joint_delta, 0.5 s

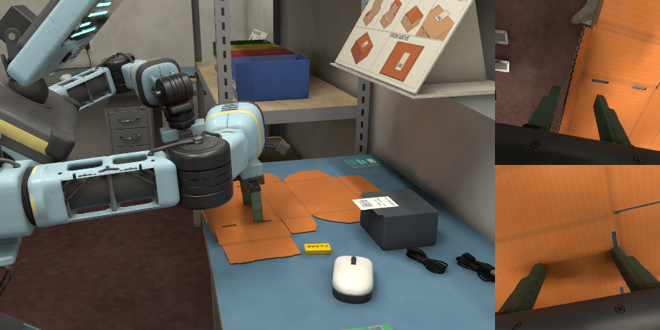R joints 128 9 -89 78 -94 89 -109, 580 -1 16, 10 0 -99, -5 -100 0, 89. L joints 142 43 -97 119 -86 85 -17, 479 163 60, 15 -2 -99, 99 -5 15, 46. Torso joints 266. Base. Camera 291 -1000 474, 26 91 -32, 96 -28 -3

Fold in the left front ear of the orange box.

R486502495499494486499501 L505628526595535496429454 T505 B500500500
